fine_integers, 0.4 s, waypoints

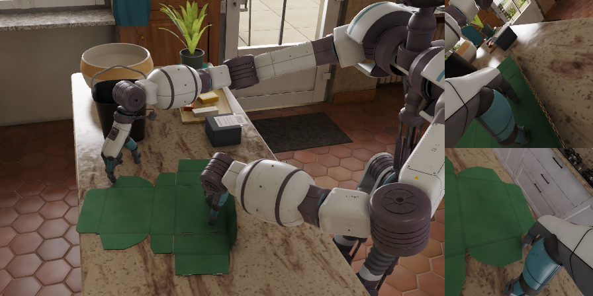R 858 -233 33, -21 -14 -97, 83 50 -25, 55, tips 21 7 153, 20 111 154, 9 54 93. L 634 31 24, 15 -4 -99, 26 97 0, 37, tips 21 -18 153, 22 -97 155, 9 -55 93. Base. Camera 947 1042 938, -27 -79 -55, -95 30 3
85799,-23256,3329,-14804,-26126,3411,5486,2109,736,15350,1955,11100,15426,864,5425,9290,63362,3080,2372,3865,29594,-352,3733,2137,-1812,15346,2173,-9710,15491,873,-5459,9268,0,0,0

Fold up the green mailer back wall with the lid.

85587,-22973,4984,-14675,-26055,3500,5365,2114,726,15349,2275,10776,15504,866,5429,9273,63372,3143,322,3875,29682,-163,4195,2511,-1807,15354,2173,-10638,15550,873,-5384,9303,-17,-3,-1
